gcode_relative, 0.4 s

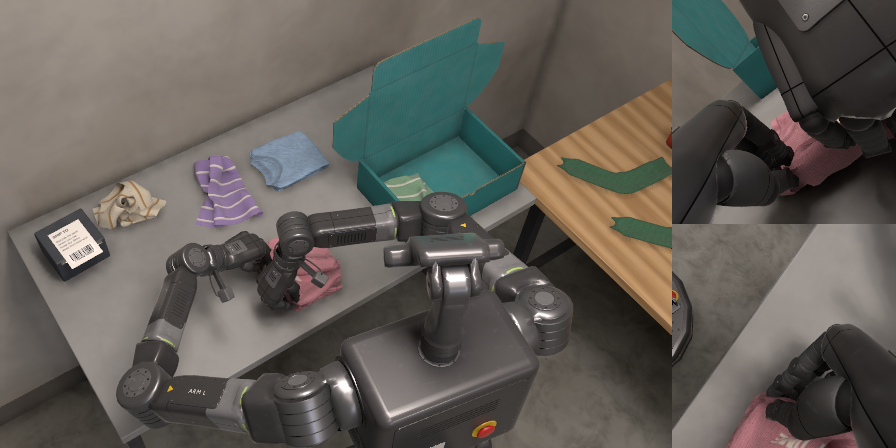R 394 114 40, 8 -37 -93, -20 90 -38, 1, tips 14 35 125, 21 50 126, 5 52 126, -13 48 122, -27 49 109. L 505 137 40, 8 -37 -93, -23 90 -38, 0, tips 14 -43 125, 22 -54 126, 3 -49 126, -13 -47 122, -28 -49 109. Base. Camera -474 423 1560, 54 -26 -80, -38 -92 3

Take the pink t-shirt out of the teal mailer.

T1 G91 G1 X0.5 Y-0.4 Z0.3 A4.3 B1.2 C0.1 S14.1
T1 M100 (thumb) -6.3 -59.1 29.2
T1 M100 (index) 3.0 45.9 15.0
T1 M100 (middle) -1.2 32.0 7.7
T1 M100 (ring) -0.1 18.4 0.2
T1 M100 (little) -1.5 24.1 1.3
T2 G91 G1 X0.3 Y0.3 Z1.5 A4.9 B1.3 C0.1 S14.8
T2 M100 (thumb) -7.5 62.5 29.6
T2 M100 (index) 3.1 -41.8 14.2
T2 M100 (middle) -1.7 -38.5 11.1
T2 M100 (ring) -1.0 -20.2 1.0
T2 M100 (little) -0.4 -21.1 0.3
